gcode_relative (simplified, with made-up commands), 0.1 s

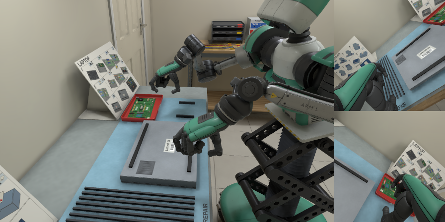R 526 -112 946, 5 2 -100, 97 -25 4, 35, tips 15 13 110, 15 81 112, 6 43 74, -10 40 66, -21 39 59. L 485 296 946, 2 1 -100, -97 25 -2, 34, tips 15 -13 110, 15 -81 111, 7 -44 74, -10 -40 66, -21 -39 60. Base. Camera 606 769 1330, -9 -88 -47, -99 11 -2

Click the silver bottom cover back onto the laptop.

T1 G91 G1 X-4.9 Y-3.6 Z1.7 A0.0 B0.0 C0.0 S37.2
T2 G91 G1 X-0.6 Y3.7 Z2.2 A0.0 B0.0 C0.0 S37.7
